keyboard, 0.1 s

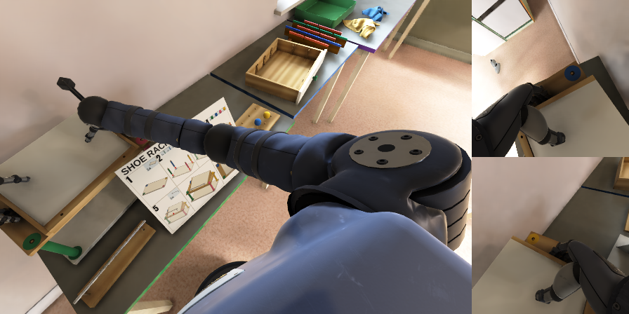R -439 523 443, -68 73 -8, 30 38 88, 78, tips 15 0 124, 21 93 125, 4 93 125, -12 94 122, -28 95 107. L -592 531 226, 23 84 49, 36 -54 76, 77, tips 15 -1 125, 21 -93 125, 4 -93 125, -13 -93 122, -28 -95 107. Base. Head -40 56. Camera 764, 0 83 55, 100 0 0

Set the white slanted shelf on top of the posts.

R> x15 L> x15 index 0 -2 0
